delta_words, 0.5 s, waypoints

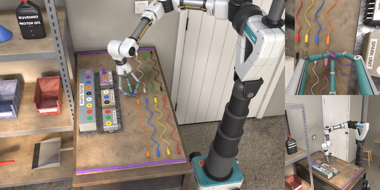R -41 1190 1244, 25 97 -8, -92 26 28, 21, tips 0 -17 200, 15 8 200, -14 8 199. Base. Camera 1229, 1 70 72, 100 -2 0

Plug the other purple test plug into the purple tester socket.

R right 8 down 13 near 2 tipnear 3 tipright 10 close 1t500501500i500500500m500500500 B500500500
